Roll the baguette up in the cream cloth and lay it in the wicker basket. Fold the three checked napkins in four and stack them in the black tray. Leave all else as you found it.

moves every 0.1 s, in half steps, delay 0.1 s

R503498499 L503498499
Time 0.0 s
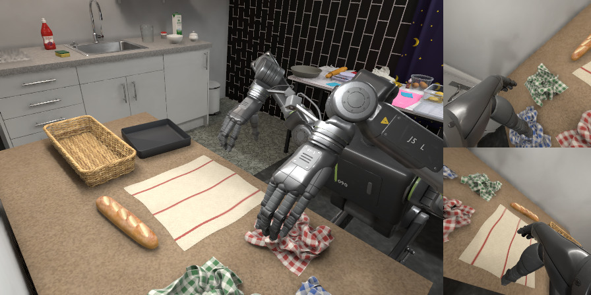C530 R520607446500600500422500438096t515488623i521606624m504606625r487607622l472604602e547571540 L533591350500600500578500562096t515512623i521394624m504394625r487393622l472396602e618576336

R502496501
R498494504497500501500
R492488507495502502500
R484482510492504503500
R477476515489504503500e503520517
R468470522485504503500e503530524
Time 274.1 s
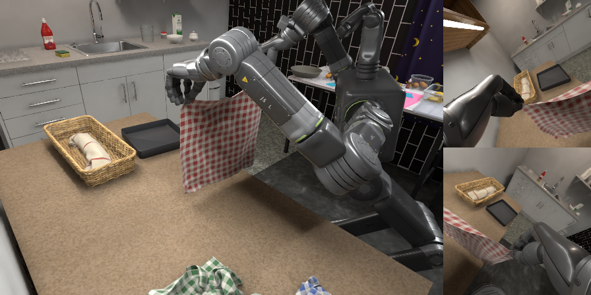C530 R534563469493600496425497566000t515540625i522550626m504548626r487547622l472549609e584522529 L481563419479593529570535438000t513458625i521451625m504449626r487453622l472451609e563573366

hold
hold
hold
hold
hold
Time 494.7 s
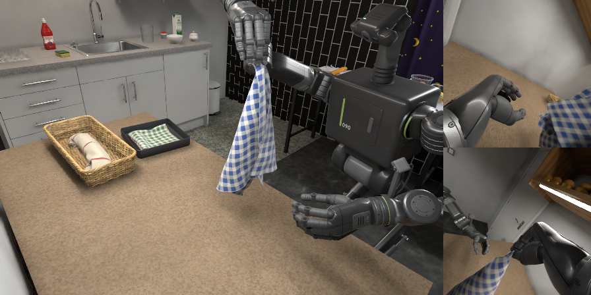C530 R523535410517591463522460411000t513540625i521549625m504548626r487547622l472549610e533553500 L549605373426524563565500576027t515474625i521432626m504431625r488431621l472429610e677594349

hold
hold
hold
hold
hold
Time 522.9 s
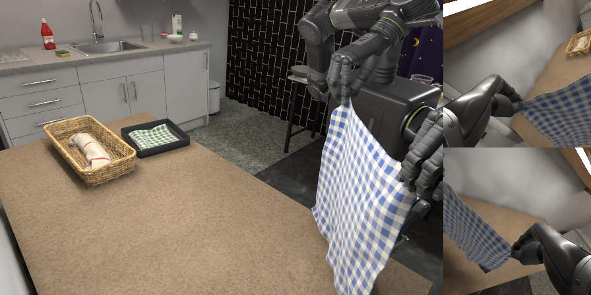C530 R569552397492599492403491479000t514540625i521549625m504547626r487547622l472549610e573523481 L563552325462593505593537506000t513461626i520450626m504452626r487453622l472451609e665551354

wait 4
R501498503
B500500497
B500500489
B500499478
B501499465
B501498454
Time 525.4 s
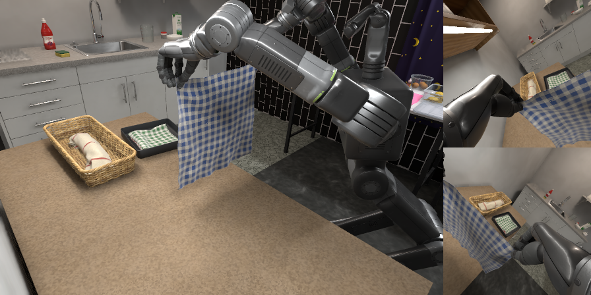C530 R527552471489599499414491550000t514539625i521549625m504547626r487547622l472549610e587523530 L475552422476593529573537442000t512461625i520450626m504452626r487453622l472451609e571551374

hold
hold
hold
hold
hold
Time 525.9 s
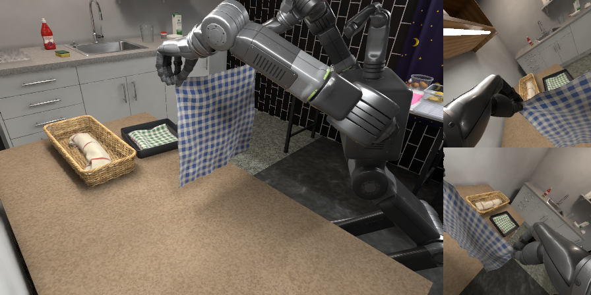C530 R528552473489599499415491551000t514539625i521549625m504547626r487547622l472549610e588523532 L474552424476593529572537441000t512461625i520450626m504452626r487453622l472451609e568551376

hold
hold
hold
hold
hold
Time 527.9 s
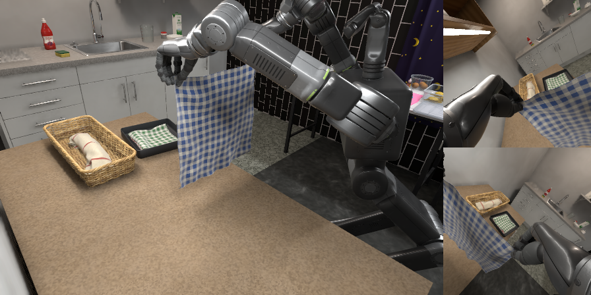C530 R528552473489599499415491551000t514539625i521549625m504547626r487547622l472549610e588523532 L474552424476593529572537441000t512461625i520450626m504452626r487453622l472451609e568551376

hold
hold
hold
hold
hold
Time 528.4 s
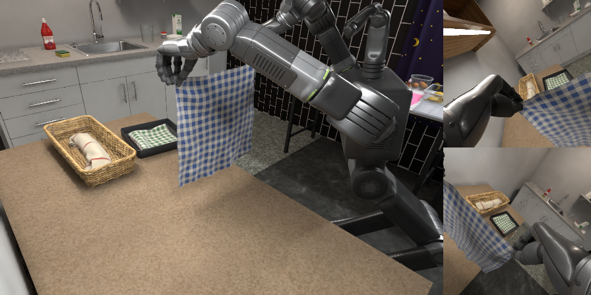C530 R528552473489599499415491551000t514539625i521549625m504547626r487547622l472549610e588523532 L474552424476593529572537441000t512461625i520450626m504452626r487453622l472451609e568551376

hold
hold
hold
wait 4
Re511492492
Re520486488
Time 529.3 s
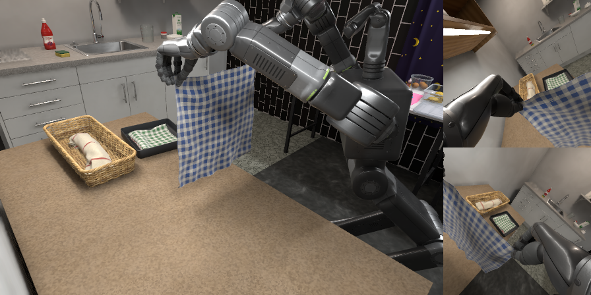C530 R528552473489599499415491551000t514539625i521549625m504547626r487547622l472549610e588523532 L474552424476593529572537441000t512461625i520450626m504452626r487453622l472451609e568551376

R504498502e523484487 L504498502
R504506502498502499500e507496490 L503506499
R502516501498504499500e491508495 L502516496500502500500
R502530501497508496500e477520497 L501528494499502497500
R501538498497510496500 L501534494499504497500
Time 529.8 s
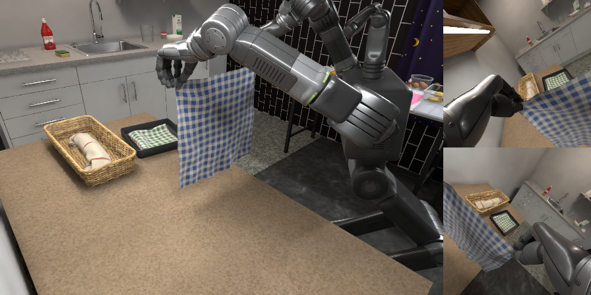C530 R528554473489599499416492553000t514539625i521549625m504547626r487547622l472549610e591521531 L474554423476593529572537441000t512461625i520450626m504452626r487453622l472451609e568552375

R502542501497512496500 L501542494500504496500
R504544502497514496500 L502544496
R503546504497514496500e494506490 L502546501501504498500
R499546506498512499500e499502488 L500544504
R493540514500510500500e489510499 L494542512
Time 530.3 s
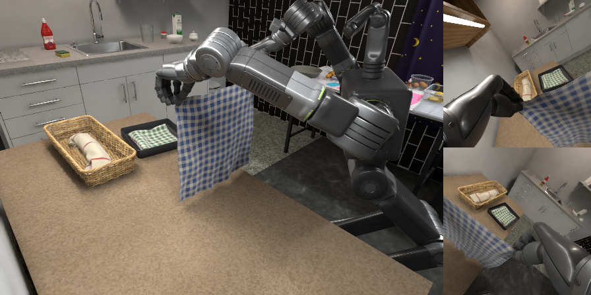C530 R527565473492600497422496562000t514539625i521549625m504547626r487547622l472549610e587525530 L474565422480593530571535439000t512461625i520450626m504452626r487453622l472451609e569557373

R485538521500508500500e472526510 L488540519
R478534529501506503500e466530518 L480536526
R476532530501504503500e468530519 L476532530
R477528531e472526519 L476526530
R478524529502500501500e472528519 L477524531
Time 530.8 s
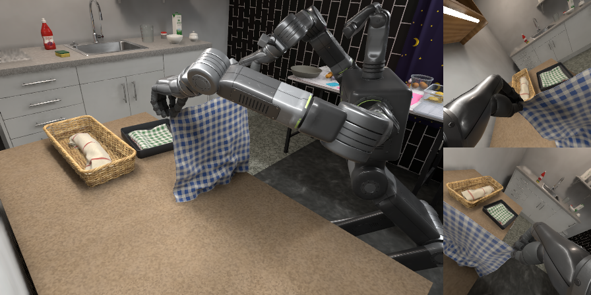C530 R522575478491600498425495566000t514539625i521549625m504547626r487547622l472549610e581529534 L469575427480593530571535439000t512461625i520450626m504452626r487453622l472451609e566559374

R477524531503500504500e473530522 L477524531
R475524532e476528521 L476524533
R472522533e481522519 L475522532
R474520534501500503500e478526520 L472520533
R474522534e476532521 L473520535
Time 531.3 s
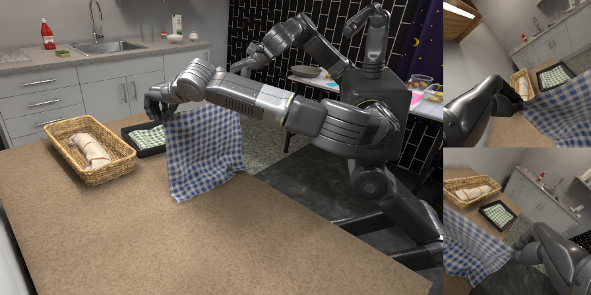C530 R515581485490599499425493566000t514539625i521549625m504547626r487547622l472549610e576535540 L462582435480593531571535439000t512461625i520450626m504452626r487453622l472451609e560559378

R474522534 L473522535499500502500
R471520535502502501500 L473520535
R474520534503500504500e485524517 L472520533
R474522534503500504500e479538523 L474520534
R474522534e482534522 L472522533
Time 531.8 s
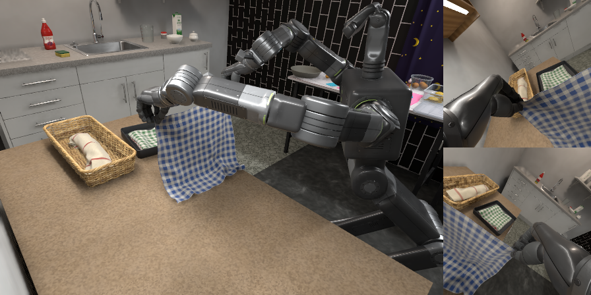C530 R508587493488599501425490566000t514539625i521549625m504547626r487547622l472549610e571541546 L455588443480593530570535438000t512461625i520450626m504452626r487453622l472451609e553559385

R474524534 L474522534
R475522532501500503500 L475522532
R477526531503500504500e487528516 L477524531
R477526531e485536517 L476524530502498501500
R476526530503500504500e486536518 L475524532
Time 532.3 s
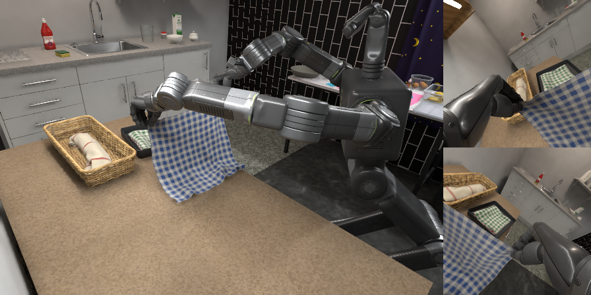C530 R501593501487599502426488566000t514539625i521549625m504547626r487547622l472549610e568548551 L448594451480593530570535438000t512461625i520450626m504452626r487453622l472451609e547562393

R476524530e484540514 L475526532
R476524530503502504500e486540515 L475524532499498502500
R475526532 L477526531
R476528530503500504500 L477526531501498503500
R476526530 L476526530
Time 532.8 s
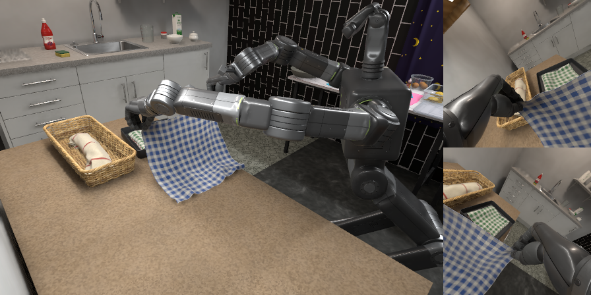C530 R494600509485599504426486566000t514539625i521549625m504547626r487547622l472549610e565557556 L441601458479593530571536440000t512461625i520450626m504452626r487453622l472451609e541566402

R478526529501500503500 L476526530501498503500
R477526531501502503500 L477526531
R479524528503500504500 L479524528500498500500
R484520523 L484518523500498500500
R489514517501500503500 L489512517
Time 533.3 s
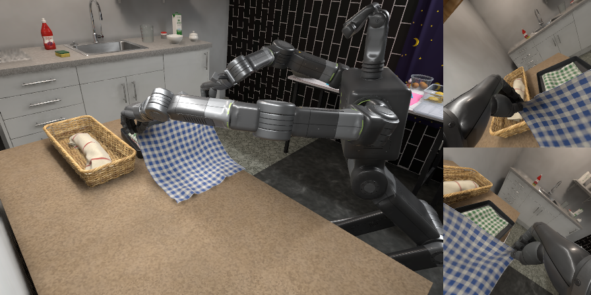C530 R488607515483598506426483566000t514539625i521549625m504547626r487547622l472549610e564562559 L434608465478593531572537441000t512461625i520450626m504452626r487453622l472451609e536571412

R495508511 L495508511
R497502505
R501500503
hold
hold
hold
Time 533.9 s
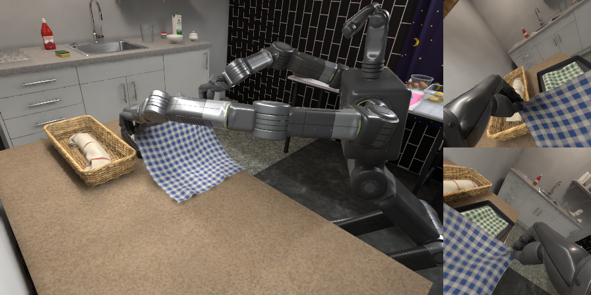C530 R486609517482598506427482566000t514539625i521549625m504547626r487547622l472549610e564563560 L432610467478592531572537441000t512461625i520450626m504452626r487453622l472451609e534574416

hold
R509498496 L509498496
R515500488502500501500 L517500489501500503500
R524502479503500504500 L526502480
R529506474504500505500 L531502475
R532508469504500505500 L532504472504500502500
R532512469504500505500 L533506470503502504500
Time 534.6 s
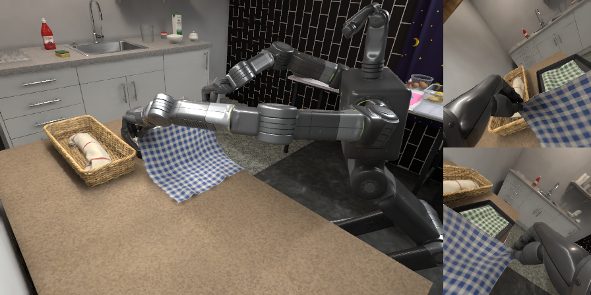C530 R489610513480598508427480565000t514539625i521549625m504547625r487547622l472549610e563563559 L436611463477592531571538441000t512461625i520450626m504452626r487453622l472451609e537572408

R533514470504500505500e492522485 L534512468503502504500
R533516470504500505500e489536486 L533510470503502504500
R533516470504500505500e489540483 L533514470504500505500
R532518469504500505500 L532516472504500505500
R531520471504498506500 L532520472504500505500
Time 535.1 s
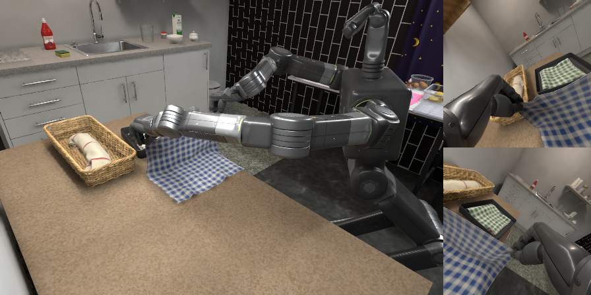C530 R497614506477597512428475564000t514539625i521549625m504547625r487547622l472549610e562569555 L443614455474590534570542442000t512461625i520450626m504452626r487453622l472451609e543573394

R531522471504498506500 L531522471504502505500
R532526472504498505500 L531524471506502505500
R530526473506498505500 L530524473506502505500
R530526473506498505500e495526475 L530526473504500505500
R529526474504496506500e495538479 L530526473504500506500
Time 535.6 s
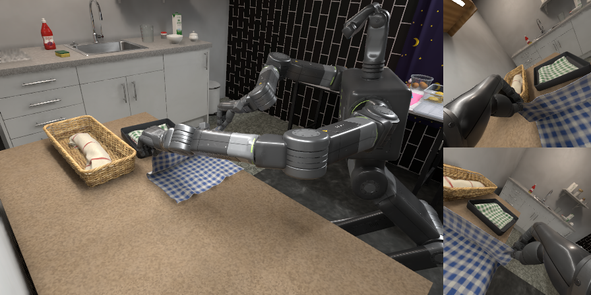C530 R504620498472595515428469562000t514539625i521549625m504547625r487547622l472549610e560573550 L450620448470587538567548443000t512461625i520450626m504452626r487453622l472451609e550579384

R529528474504494506500e496538482 L529526474505500507500
R529528474504492506500 L529528474506500505500
R529530474504492505500e497532483 L528528476504500505500
R526530475503492504500e498542486 L526528475504500505500
R526530475503490504500e498552486 L526530475504500505500
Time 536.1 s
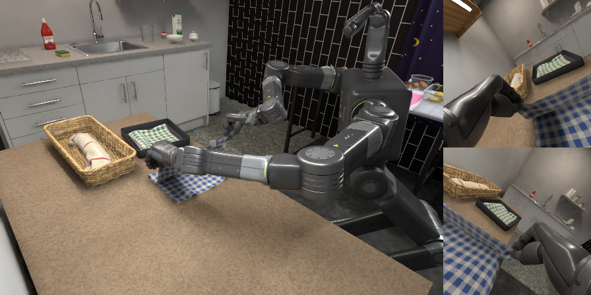C530 R510627492466593517427463557000t514539625i521549625m504547625r487547622l472549610e559580546 L457627441466584541565553446000t512461625i520450626m504452626r487453622l472451609e557586376

R525528477504490506500e500552487 L528530476506500505500
R524526479504492506500e503552486 L523526481504500505500
R521522481503494504500e505548487 L520520483504500505500
R515518488501496503500e505538491 L515514488503500504500
R513512493501496503500e504528493 L512512490
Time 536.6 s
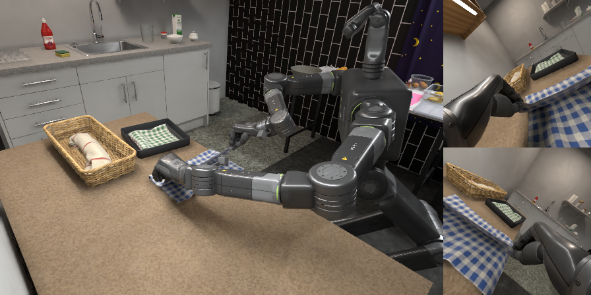C530 R515634486462591517424459551000t514539625i521549625m504547625r487547622l472549610e560593543 L462634436462581545563558448000t512461625i520450626m504452626r487453622l472451609e563593371

Re502516496
R504500500
hold
hold
hold
